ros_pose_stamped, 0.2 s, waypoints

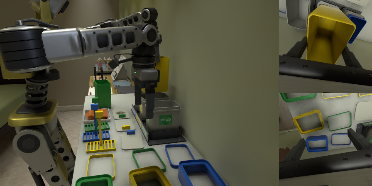R 355 -415 252, 0 0 -100, 0 100 0, 110. L 532 -2 349, 13 0 -99, 0 100 0, 86. Base. Camera 194 -959 457, 25 93 -27, 96 -26 0
right_pose: {position: {x: 0.3551, y: -0.4154, z: 0.2516}, orientation: {x: 0.000, y: 1.000, z: 0.000, w: 0.000}}
right_gripper: {position: 0.1100}
left_pose: {position: {x: 0.5324, y: -0.0021, z: 0.3488}, orientation: {x: 0.002, y: 0.998, z: 0.001, w: 0.067}}
left_gripper: {position: 0.0863}
base: {forward: 0.0000, left: 0.0000, turn_left: 0.000}

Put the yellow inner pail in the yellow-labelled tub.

right_pose: {position: {x: 0.3549, y: -0.4152, z: 0.2517}, orientation: {x: 0.000, y: 1.000, z: 0.000, w: 0.000}}
left_pose: {position: {x: 0.5341, y: -0.0094, z: 0.3328}, orientation: {x: 0.023, y: 0.997, z: -0.001, w: 0.071}}
left_gripper: {position: 0.0764}
